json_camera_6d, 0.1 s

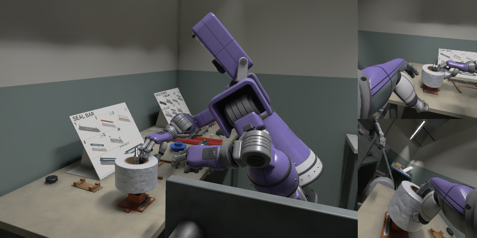R -110 158 1051, -38 90 -20, -57 -40 -72, 38, tips 14 18 124, 24 72 125, 7 71 125, -10 43 56. L 41 140 835, -23 55 80, 96 25 11, 81, tips 15 1 124, 24 -95 126, 6 -95 125, -10 -40 66. Base. Camera 533, 2 -97 -22
{"right": {"position": [-0.110, 0.158, 1.051], "rotation": [0.732, 0.155, -0.663, -0.568, -0.399, -0.720], "gripper": 0.038, "thumb": [0.014, 0.018, 0.124], "index": [0.024, 0.072, 0.125], "middle": [0.007, 0.071, 0.125], "ring": [-0.010, 0.043, 0.056]}, "left": {"position": [0.041, 0.140, 0.835], "rotation": [0.141, -0.799, 0.584, 0.962, 0.249, 0.109], "gripper": 0.081, "thumb": [0.015, 0.001, 0.124], "index": [0.024, -0.095, 0.126], "middle": [0.006, -0.095, 0.125], "ring": [-0.010, -0.040, 0.066]}, "base": [0.000, 0.000, 0.000]}

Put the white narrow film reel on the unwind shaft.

{"right": {"position": [-0.110, 0.158, 1.051], "rotation": [0.732, 0.156, -0.663, -0.567, -0.401, -0.720], "gripper": 0.025, "thumb": [0.014, 0.023, 0.123], "index": [0.024, 0.070, 0.125], "middle": [0.006, 0.070, 0.124], "ring": [-0.010, 0.044, 0.056]}, "left": {"position": [0.041, 0.140, 0.835], "rotation": [0.141, -0.799, 0.584, 0.962, 0.250, 0.109], "gripper": 0.081, "thumb": [0.015, 0.001, 0.124], "index": [0.024, -0.095, 0.126], "middle": [0.006, -0.095, 0.125], "ring": [-0.010, -0.040, 0.066]}, "base": [0.000, 0.000, 0.000]}
